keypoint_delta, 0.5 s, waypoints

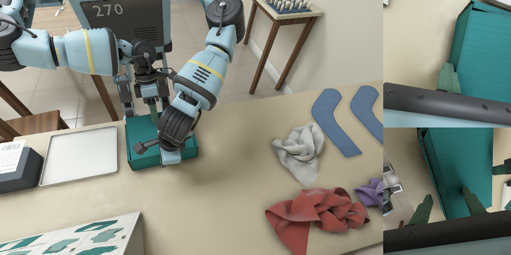R -116 521 439, 9 94 -32, 23 -33 -91, 61. L -77 571 293, -23 97 5, -22 -10 97, 0. Base. Camera 627, 2 80 60, 100 -2 0

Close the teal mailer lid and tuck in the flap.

R504511488482498558491526529 L500502500498499505500500496 B500500500
